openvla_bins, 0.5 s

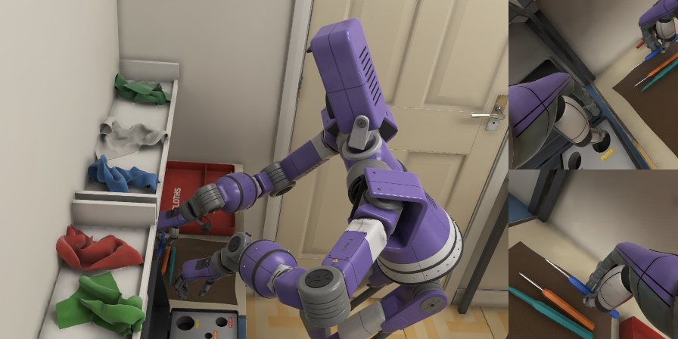R -277 222 1763, -27 76 59, -96 -17 -21, 8, tips 15 33 125, 21 56 125, 4 55 126, -12 52 122. L -157 314 1549, -17 79 59, 98 21 1, 23, tips 15 -28 124, 21 -66 126, 4 -66 125, -12 -66 122. Base. Camera 1305, 9 -80 -59

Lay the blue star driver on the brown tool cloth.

161 146 126 130 119 136 0 128 128 128 128 128 128 128 128 128 128 128 128 128 128 128 128 128 128 63 128 128 128 128 128 128 128 128 128 128 128 128 128 128 128
